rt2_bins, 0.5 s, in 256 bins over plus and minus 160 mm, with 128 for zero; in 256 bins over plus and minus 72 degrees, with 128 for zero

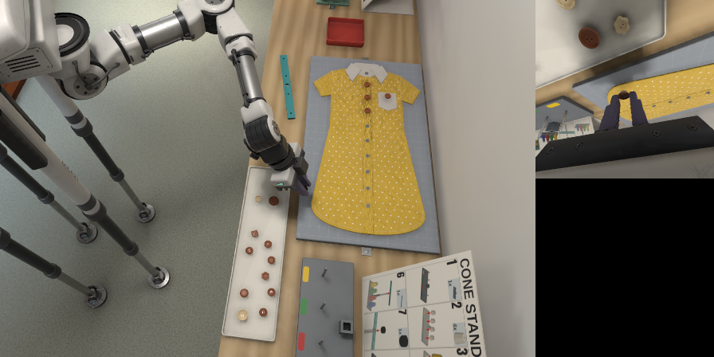R 683 -351 78, 41 -29 -87, 57 82 -1, 18. Base. Camera 438 -766 984, 16 46 -88, 94 -33 0

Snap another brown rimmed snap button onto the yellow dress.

0 209 175 131 128 128 136 255 128 128 128
